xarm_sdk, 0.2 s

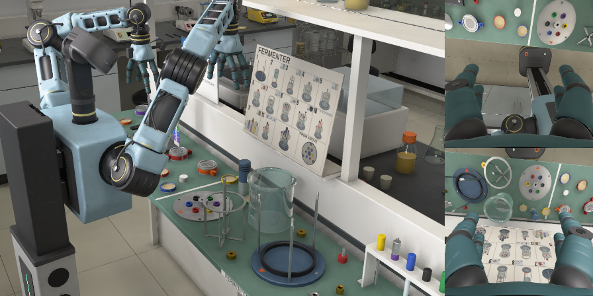R 469 -61 462, 0 -1 -100, 0 100 -1, 112, tips 19 -66 131, 19 66 131, -19 66 131, -19 -66 131. L 345 232 398, 0 -1 -100, 0 -100 1, 112, tips 19 66 131, 19 -66 131, -19 -66 131, -19 66 131. Base. Camera -447 -1299 925, 54 74 -41, 81 -59 0
right.set_servo_cartesian([469.1, -60.8, 462.2, -179.5, -0.1, -180.0])
right.set_gripper_position(850)
right.move_thumb(18.6, -65.8, 131.2)
right.move_index(18.6, 65.7, 131.2)
right.move_middle(-18.6, 65.7, 131.2)
right.move_ring(-18.6, -65.7, 131.2)
left.set_servo_cartesian([345.2, 231.7, 398.0, 179.5, 0.1, 0.0])
left.set_gripper_position(850)
left.move_thumb(18.6, 66.1, 131.0)
left.move_index(18.6, -66.1, 131.0)
left.move_middle(-18.6, -66.1, 131.0)
left.move_ring(-18.6, 66.1, 131.0)
base.move(0.0, 0.0, 0.0)

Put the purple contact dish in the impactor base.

right.set_servo_cartesian([469.6, -68.7, 461.9, -180.0, -0.1, -180.0])
left.set_servo_cartesian([344.8, 224.8, 398.9, 179.9, 0.1, 0.0])
base.move(5.7, -41.8, -1.0)
